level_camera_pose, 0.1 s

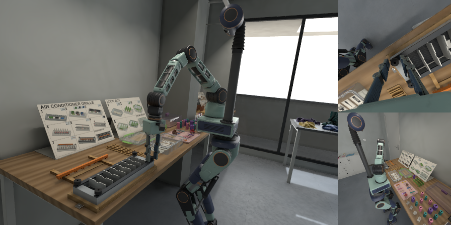R -54 377 873, 0 100 -1, -72 -1 -70, 36. Base. Camera 1211, 1 17 98, 100 -8 0
R487594468500600499428499430036 B500500500

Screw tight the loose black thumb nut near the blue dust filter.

R487594468499600499471499404036
